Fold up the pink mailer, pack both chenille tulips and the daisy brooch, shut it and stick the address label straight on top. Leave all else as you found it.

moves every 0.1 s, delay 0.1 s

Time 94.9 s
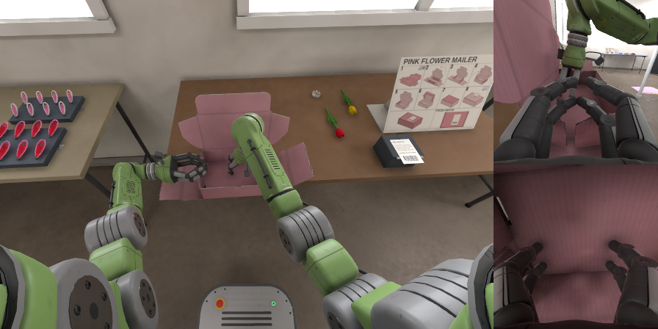C555 R500671365499599514400499498100t518442646i518558647m482558647r482442647e531617286 L462651355599497512512498401009t518520647i518496647m482495647r482508648e430617286 E500555

Lt500494500
R501500496503499500500t500502500i500498500m500497500r500503500 Lt500494500
R502480491508498500500t500508500i500488501m500488501r500512501 Lt500494500
R503459488513497501500t500514500i500478501m500480501r500520501 Lt500494500
R505446486515497501500t500516500i500476500m500477500r500523500 Lt500494500
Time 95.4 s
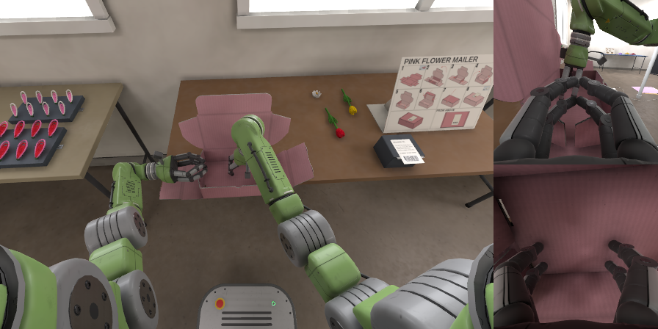C555 R501668363499598518400500497095t518445647i518556647m482555647r482446647e533618282 L462651354599497513513498401000t518511647i518496647m482496647r482508648e430617285 E500555

R512449484513498503500t500495499i500502499m500502499r500497499 Lt500494500
R525457485509499507500t500494499 L502502498t500496498i500506497m500506497r500491497
R538467486505500511500t500492499i500512499m500512499r500488499 Lt500496498r500492497
R548475487502500514500t501500500i500504500m500504500 Lt500497498i500506497m500505498r500493497
R552480488501500515500t500506500i500497500m500497500r500504500 Lt500496498i500507497m500507497r500492496
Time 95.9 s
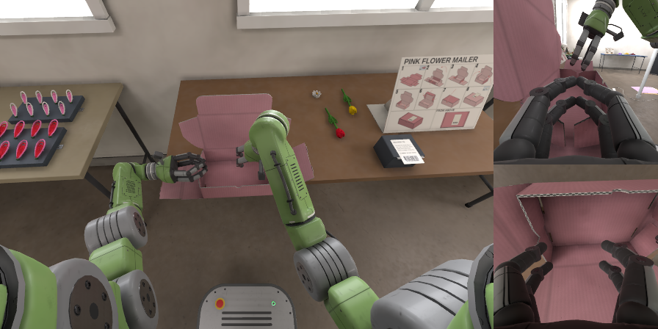C555 R510645356489592537401491494084t518449646i518548647m482548647r482452647e541619267 L462651354599497512512498401000t518507647i518495647m482495647r482507648e430617285 E500555

R554482488500500515500i500494500m500494500r500505500 Lm500506497
R554484488499500516500t500504500i500499500m500499500r500502500 Li500506497r500493497
R555487489499500518500t500503500i500495500m500495500r500505500
R556495492498500521500t500507500i500495500m500495500r500505500 Lm500505497r500494497
R556507497496499525500t500508500i500495500m500495500
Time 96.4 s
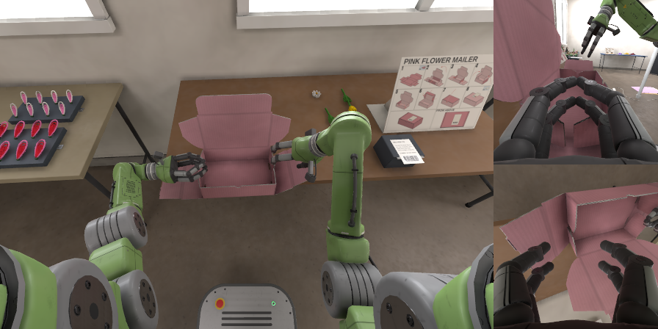C555 R532636351466586538406466493076t518454646i518545647m482546647r482454646e551618259 L462651354599497512512498401000t518507647i518495647m482495647r482506647e430617285 E500555

R555515502495498529500t500510500i500495500m500495500r500505500e528497521 Lt500497498
R554521504495497530500t500505500i500495500m500495500r500505500 Li500505498m500505498
R548527503495496530500t500505500i500491500m500491500r500509500 Lr500495497
R535538500494495530500t500505500i500495500m500495500r500505500 Lm500504498
R520547498494494529500t500509500i500492500m500492500r500508500
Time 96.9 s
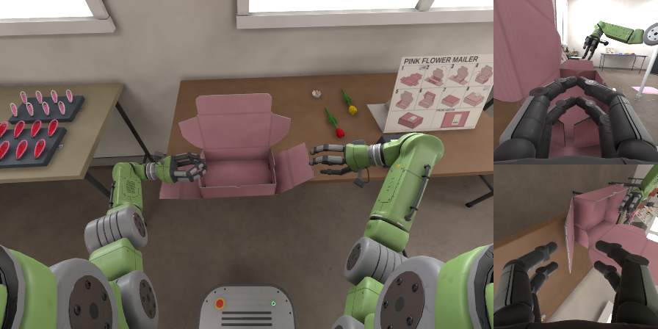C555 R561643350425559529437423494056t518465646i518537647m482537647r482463647e566615269 L461651354599497513512498401000t518508646i518495647m482495646r482507647e430617285 E500555

R507550496494494527500t500505500i500490500m500490500r500511500
R494541495495494523500t500505500i500495500m500495500r500505500 Lm500503498
R481522495497495515500t500504500i500495500m500495500r500505500 Lr500495498
R478507496498497508500t500503499i500497499m500497499r500503499
R485501497t500506498i500490497m500489497r500510497 Lt500497499i500504498r500496498
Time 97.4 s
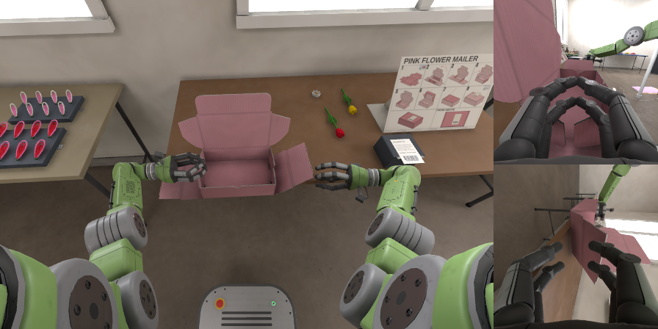C555 R563661348404522515477403498038t518474646i518527647m482527647r482473647e580616283 L461651354599498513513498401000t518508646i518495647m482495646r482507647e429617285 E500555

Rt500499500i500499500m500499500r500501500
Rt500504500i500494499m500494499r500506499 Lm500502498
Rt500498502i500503502m500503502r500497502
Rt500502499i500496499m500496499r500504499
Rt500498501i500503501m500503501r500497501
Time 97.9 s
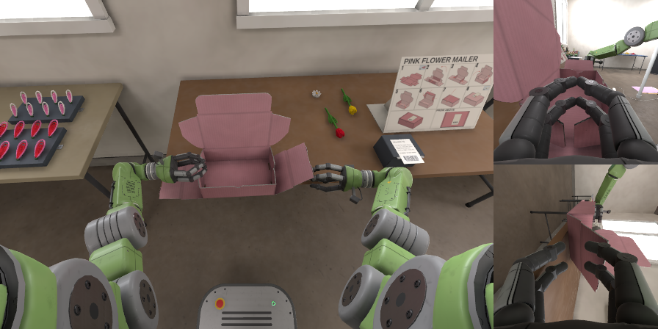C555 R560662348403520514480402498027t518478646i518521646m482521646r482479646e579617283 L461651354599497512512498401000t518508647i518495646m482495645r482507647e430617285 E500555

R498500500 Lt500498498r500497498
hold
hold
Lm500501499
R500499500 Lt500497499
R499498500t500498500i500502500m500502500r500498500 Lr500497498
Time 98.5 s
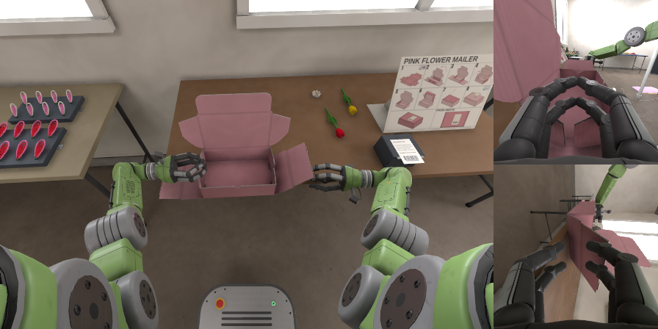C555 R559662348403520514480402498032t518476647i518524647m482524647r482476646e578617283 L461651354599497513513498401000t518508646i518495646m482495645r482507646e430617285 E500555

R493491500500499501500t500497500i500503500m500503500r500497500
R486484500t500499500i500502500m500502500r500498500
R480480501499499501500t500497500i500504500m500504500r500496500 Lr500498499
R477481502499499501500t500499500i500502500m500502500r500498500
R476485503500497501500t500495500i500505500m500505500r500495500 Lm500500499
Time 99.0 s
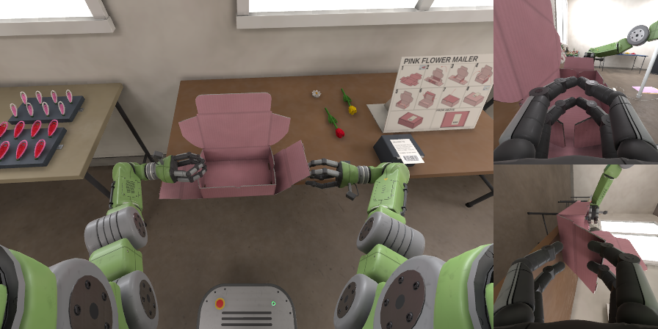C555 R554656348403519513480402499037t518474647i518526647m482526647r482474647e575616281 L461651354599497513513498401000t518508646i518495646m482495645r482507646e430617285 E500555

R475488504500496502500t500498500i500502500m500501500r500498500
R473490504499495502500t500493500i500507500m500506500r500494500
R472493503499495502500i500507500m500506500r500494500
R472495501499495502500i500508500
R472497501499495502500i500506500
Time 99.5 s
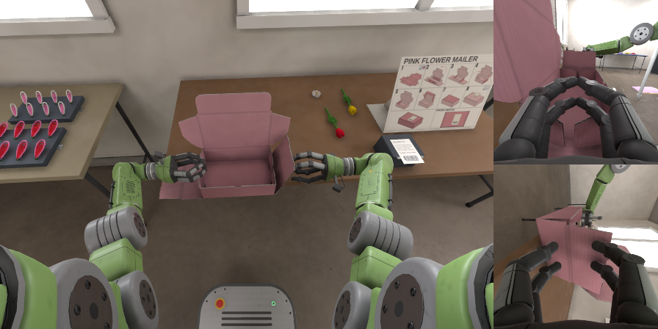C555 R540650350402517505483401499052t518466647i518533647m482533647r482466647e569615281 L461651354599497513513498401000t518508646i518495646m482495644r482507646e430617285 E500555

R470498500499495502500i500505500
R471499499499495501500
R480500498i500502500 Lt500498499
Lr500498499
R499499500
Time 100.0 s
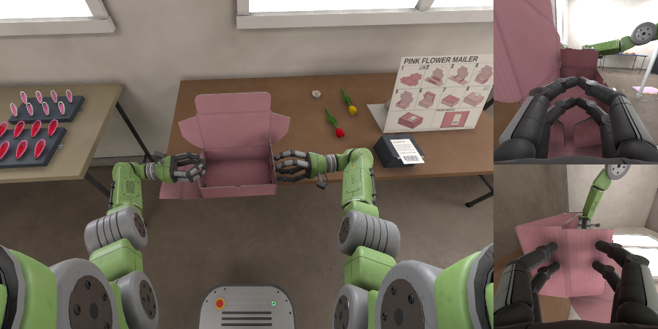C555 R527650350401515498485401499057t518465647i518538646m482535647r482465647e564616283 L461651354599497513513498401000t518508646i518495646m482495644r482507646e430617285 E500555

Ri500499501
hold
Ri500498501
Ri500498500 Lr500499499
R498500499500500495500
R494500499501500485500
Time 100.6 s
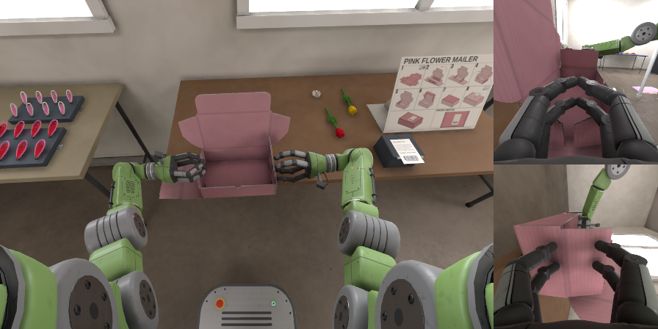C555 R527649350401515498485401499056t518465647i518537647m482535647r482465647e564616283 L461651354599497513513498401000t518509646i518495646m482494644r482507646e430617285 E500555

R490499499502500477500i500499500 Li500503498m500499500
R489498499502500474500i500498500
R489499500501500474500
R490501500501500474500 Li500503499
R490503500501500474500 L501503499
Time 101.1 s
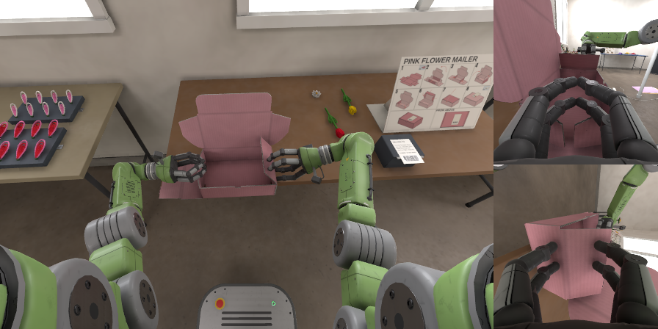C555 R524650350413549498451413497055t518465647i518536647m482535647r482465647e558614277 L461651354599497513512499401000t518508646i518495646m482494644r482507645e430617285 E500555

R490504499502500474500t500499499
R491505499502500474500
R492506499501500473500
R492507499501501473500 Lt500497499
R493508499502501473500
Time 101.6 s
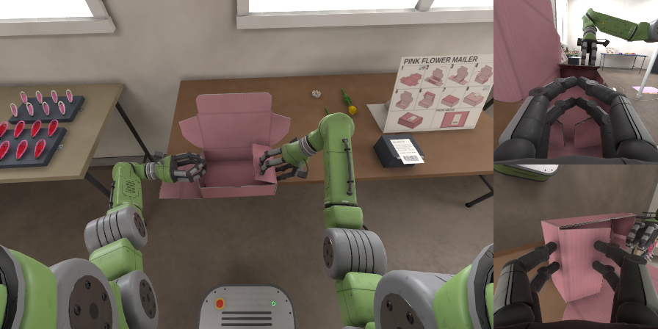C555 R521653350444583500417444495056t518464646i518536647m482535647r482464647e551612274 L461651355599497513513498401000t518508646i518495646m482494644r482507645e430617285 E500555

R494508499502500474500t500500501i500499500m500499500
R496509500501500474500t500504500i500494499m500493499r500506499
R497511500501500475500t500509499i500487498m500486498r500514498
R498511500502500478500t500515497i500479495m500479495r500521495
R499511499502500483500t500511498i500483497m500485497r500517497
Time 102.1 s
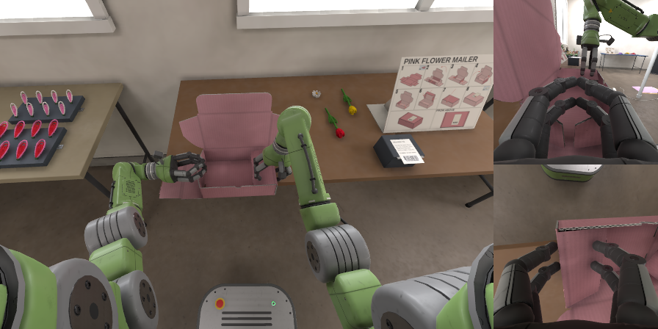C555 R519658350487599502401487495049t518467646i518532646m482530646r482468646e543612275 L462651355599497513513498401000t518508646i518495646m482494644r482507645e430617285 E500555

R500512499501500490500t500510498i500486497m500489497r500518496
R500513499t500508498i500494499m500496499r500516496
R501514499499499499500
R501513499499499501500
R501512499499500504500r500511497
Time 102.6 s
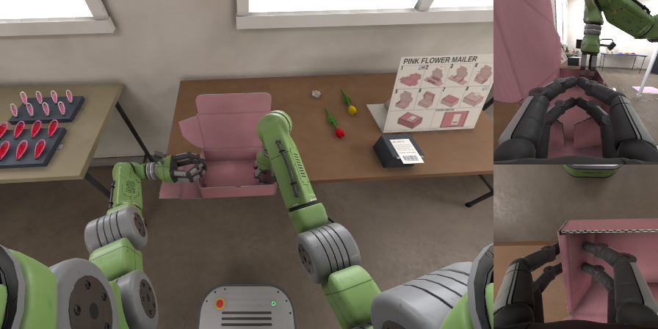C555 R521662350504600505400505495025t518477644i518517643m482516643r482477644e540613275 L461651355599497513513498401000t518508646i518495646m482494644r482507645e430617286 E500555

R502510499499500507500r500510498
R502510499499499507500
R503509499499499505500
R503507499500500502500t500501500m500499500r500507498
R504505499500500499500t500509499i500490498m500490498r500514497
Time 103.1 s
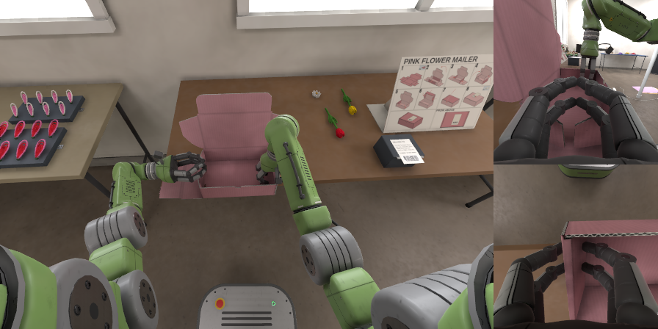C555 R522665350498600504400498494021t518479643i518517643m482516643r482480643e542615274 L461651355599497513513498401000t518508646i518495646m482494644r482507645e430617286 E500555

R505505499t500508499i500487497m500488497
R506504499499500499500 Lt500498499
R505503499m500487496
R505500499499500501500i500486495
R505498499499499502500
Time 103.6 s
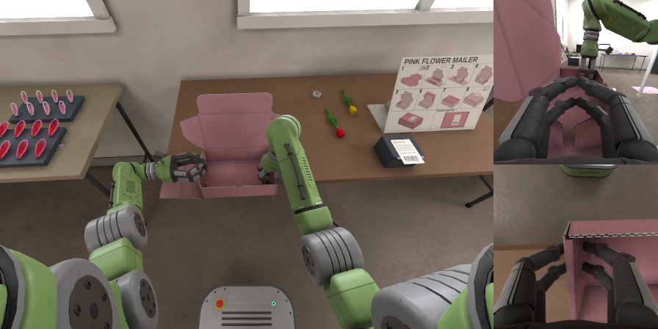C555 R524665350498600504400499495018t518483644i518517644m482516643r482484644e543615274 L462651355599497512512498401000t518508646i518495646m482494644r482507645e430617286 E500555

R504497499
R502497499r500513495 Lm500501500r500498499
R501498499500500501500
hold
hold
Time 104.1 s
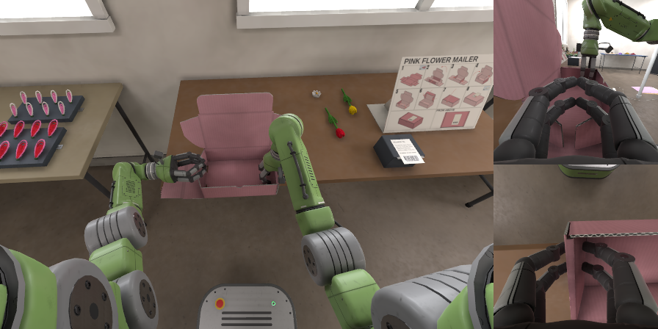C555 R524664350497600504400497495018t518483644i518516644m482516644r482483644e543615273 L462651354599497512512498401000t518508646i518495646m482494645r482507645e430617285 E500555

Lr500498499
Rt500514494i500476489m500477489r500524489
R502500499500500499500t500525487i500462477m500463478r500538477
Rt500525486i500461475m500462476r500539475 Lr500497499
hold
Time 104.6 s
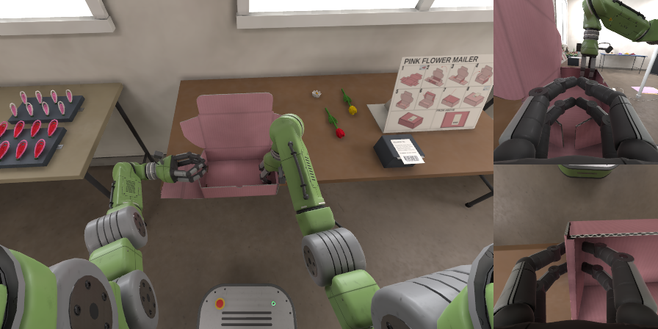C555 R524664350497600504400497495012t518485644i518513643m482513643r482485644e543615273 L462651354599497512512498401000t518508646i518495646m482494645r482507645e430617285 E500555

R500499499500500500500t500517490i500476485m500475485r500530481
R501499499500500499500t500511494i500483491m500483491r500523488
Rt500506498i500490496m500490496r500515494 Lt500497499
Rt500502499i500496498m500496498r500505498
R502500499500500499500t500500499i500499500m500499500r500500499
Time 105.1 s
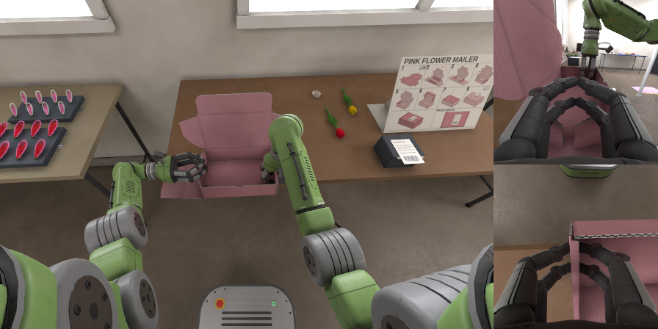C555 R525664350498600504400499495005t518488643i518508642m482508642r482488643e543615273 L462651354599497512512498401000t518508646i518495646m482494645r482507645e430617285 E500555

Rt500499499i500500499m500500499r500499499
R502501500t500499499i500500499m500500499
R502507500t500498500i500501499m500501499r500498500
R501513500t500500501i500499499m500499499r500501500
R501510499r500501500 Lm500502499
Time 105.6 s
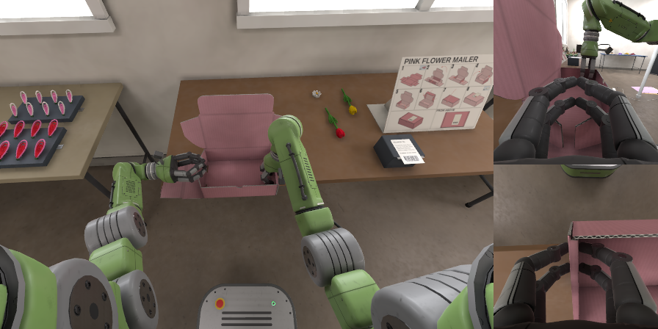C555 R525666350499600504400499495009t518486642i518511642m482511641r482486643e543615273 L462651354599497512512498401000t518508646i518495646m482494645r482507645e430617285 E500555

Rt500494504i500509505m500510505r500495504
R501499499t500497502i500502503m500503503r500500502
Rt500510497i500485495m500485495r500517494 Lt500498499
R500498499t500525488i500465480m500464480r500536480
Rt500497502i500506503m500505503r500495502 Lr500498499
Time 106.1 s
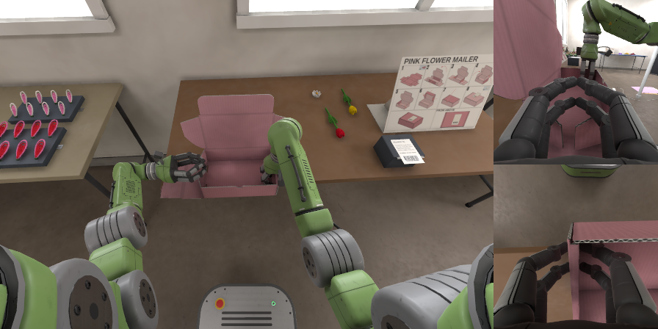C555 R525668350499600504400499495006t518488643i518509643m482509643r482489644e543616273 L462651354599497512512498401000t518508646i518495646m482494645r482507645e430617285 E500555

R500498499t500499501i500497500m500498500r500505499
R501498500t500512495i500480490m500481491r500523489
R501496500t500527484i500463474m500464475r500539474e500501503
R501494500500500502500t500527484i500462472m500463473r500540472e501500502
R501492499t500525484m500463473e501498502
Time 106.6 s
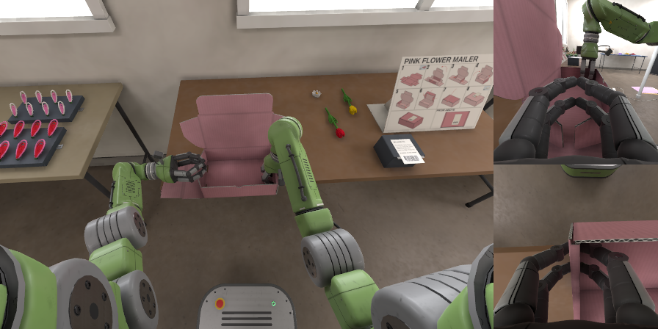C555 R525666350499600504400499495003t518490643i518509643m482509643r482490644e543616273 L462651354599497512512498401000t518508646i518495646m482494645r482507645e430617285 E500555

R501492499500499502500t500524485e501497502
R500495499500499502500r500538473
Lm500501499
Lr500499499
hold
Lm500501500
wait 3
R501499499
hold
Lr500499500
Lt500497499m500502499
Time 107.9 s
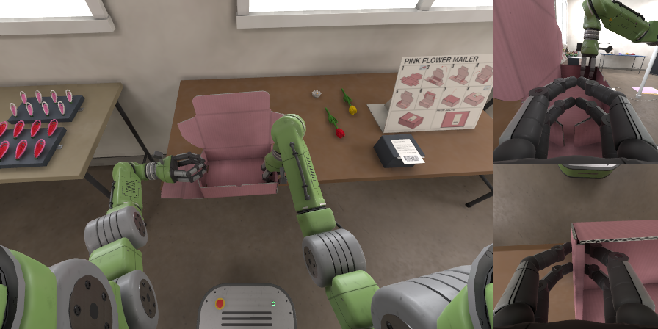C555 R525664349497600504400497495003t518490643i518509643m482509643r482490644e543615273 L462651354599497512512498401000t518508646i518495646m482493645r482506645e430617285 E500555

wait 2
R501501499500500498500t500518491i500468480m500469480r500532480
R500503499500500495500t500514493i500473484m500474484r500527484
R500504499500500494500t500511495i500477488m500478488r500523488
R500505499500500495500t500510496i500480490m500481490r500521490 Lr500498499
R500506499500500495500t500508497i500482491m500483492r500519491
R500506499500500496500t500506497i500487494m500488494r500514494
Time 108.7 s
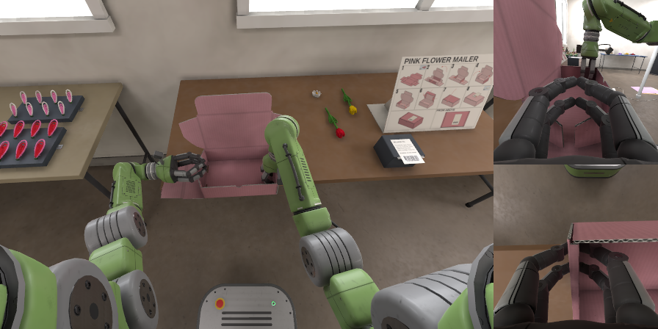C555 R525666349504600504400504495004t518489644i518509644m482509643r482489644e542616273 L462651354599497512512498401000t518508646i518495646m482493645r482506645e430617285 E500555

R500503499500499499500t500503499i500495498m500496498r500505498 Lt500498499
R500499499500499502500t500500499i500501500m500501500r500500499
Rt500500499r500500499
Rt500499499i500502500m500502500r500500499
R500500500500500501500t500498500i500502500m500502500r500499500
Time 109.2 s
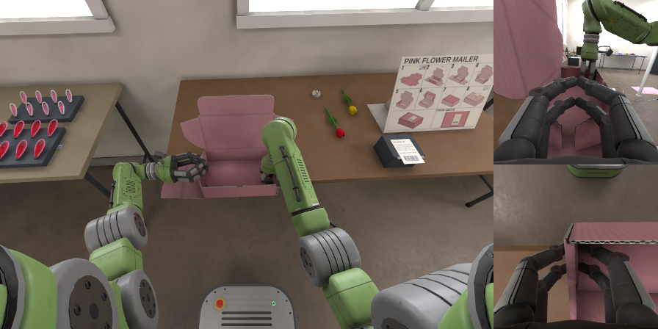C555 R525667349505600504400506495007t518487644i518510644m482510644r482487645e541616273 L462651354599497512512498401000t518508646i518495646m482493645r482506645e430617285 E500555

Rt500494501i500508501m500508501r500494501
Rt500492502i500511502m500509502r500492501 Lm500503499
R501499499m500509502r500492501
R501496499m500506502r500495501 L501498498501500500500m500502499
R501481498500501503500m500504501 L502480498502500502500t500504500i500497500m500495501r500505501e506503490
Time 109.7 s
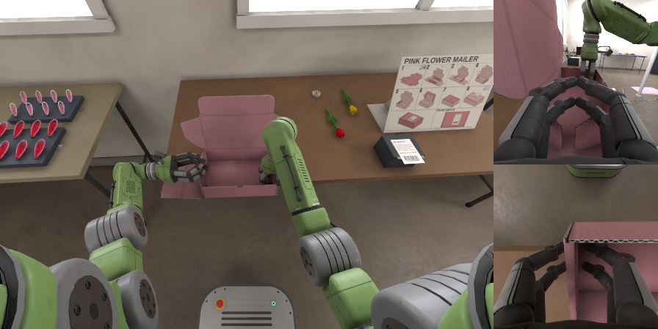C555 R525667350505600504400505495025t518479646i518520646m482518645r482480646e542616273 L462651354599497512512498401000t518508646i518495646m482493645r482506645e430617285 E500555

R502465498500501506500 L503462498504500505500t500503500i500495500m500494501r500507501
R503455497500501507500t500499500 L508466498509499514500t500510500i500486500m500486501r500515501
R503456496499502507500 L513483497513499523500t500505501i500491501m500492501r500508501
R503463499496508510500i500501500e505483510 L516493498516499528500t500508501i500489501m500490501r500510501
R503473502493514514500e508487515 L515496499517498529500m500496500r500504500
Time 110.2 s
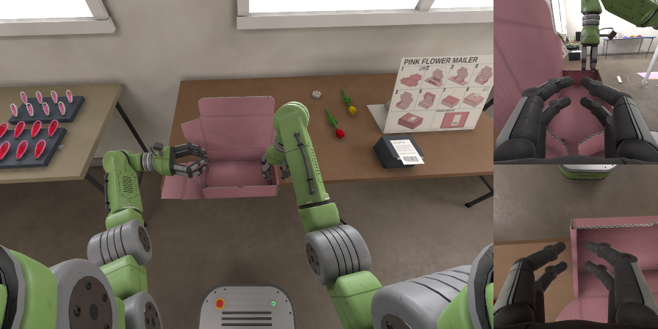C555 R525651349496600504400496497029t518477646i518522646m482522646r482477646e543609273 L465641354598515514512511401015t518516646i518485646m482483646r482517646e435618276 E500555

R503483504491520516500e510488514 L516497499517498529500t500509500i500491500m500492500r500508500e511503486
R503489504490523517500e512490511 L516497498517498529500t500503500i500497500m500498500r500502500
R503494503489524518500e512494509 L516498497517499529500t500506500i500493500m500494500r500506500
R503493503489524518500e513496506 L515498498517502528500t500503500i500497500m500497500r500503500
R502492503489525518500e512497502 L512500502515509527500t500508500i500492500m500492500r500508500
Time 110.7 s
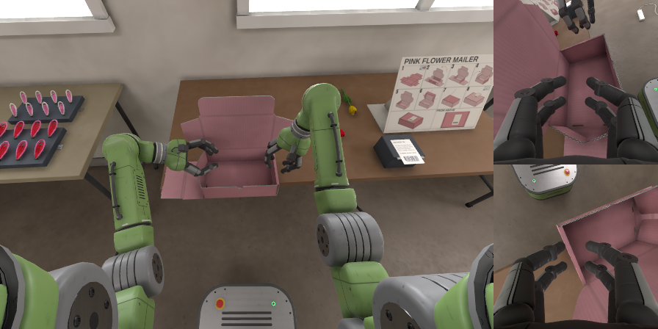C555 R526642350468595495410472533030t518477646i518523646m482522646r482477646e548603279 L472641353578556527500544410031t518523647i518477647m482476646r482524647e445620263 E500555

R502493504489525517500e512504501 L510505504512515526500t500502500i500498500m500498500r500502500e504499504
R502494504489524517500e511506498 L508506507511518525500t500506500i500493500m500494500r500506500e506493515
R501494503490524518500e506503499 L508508507510520524500t500502500i500497500m500498500r500502500e507495517
R501495502489524518500e506500495 L509507507510521524500t500507500i500492500m500493500r500507500e508498518
R500498502487523518500 L509508505509521525500t500502500i500498500m500498500r500502500
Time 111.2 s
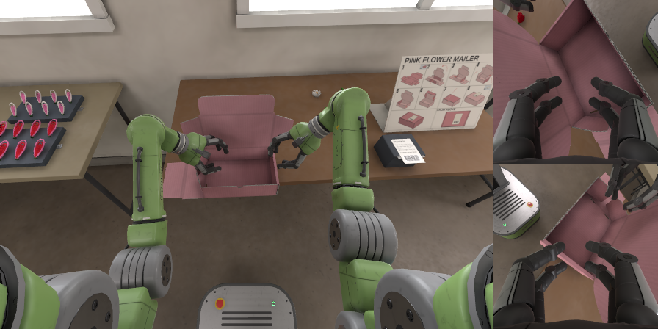C555 R526637352439579498445459573030t518477646i518523646m482522646r482477646e554603278 L476643356554580527456554428046t518531647i518469647m482469647r482531647e449618267 E500555

R498504503483519518500 L508507506510521525500t500506500i500493500m500494500r500506500
R496509505480515518500 L508508506510521524500t500502500i500498500m500498500r500502500
R495513506478513518500 L509509507510521524500t500507500i500493500m500493500r500507500
R495514506479513518500 L509509506510520524500t500502500i500498500m500498500r500502500
R495515504479513518500 L508508505510520525500t500507500i500493500m500493500r500507500
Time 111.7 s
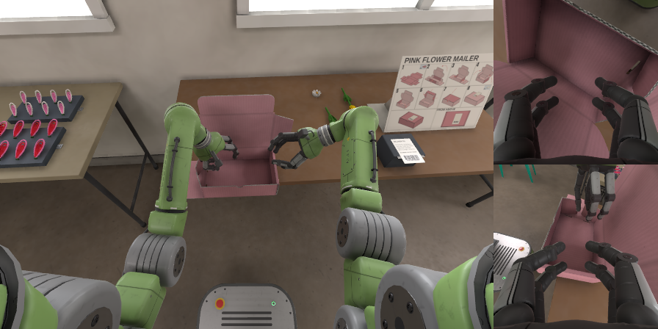C555 R524639355419559501481473594030t518477646i518523646m482522646r482477646e558603280 L480647360529592526418538458057t518536647i518464647m482464647r482536647e454619273 E500555

R496516503482511516500 L508510504509520524500t500510500i500489500m500489500r500511500
R497517501489507510500 L507520504503518519500t500515500i500484500m500484500r500516500
R498517500 L505532504495513514500t500515500i500485500m500484500r500516500
R499518499 L502541504488507507500
R499517500500500500500 L500543502484503502500
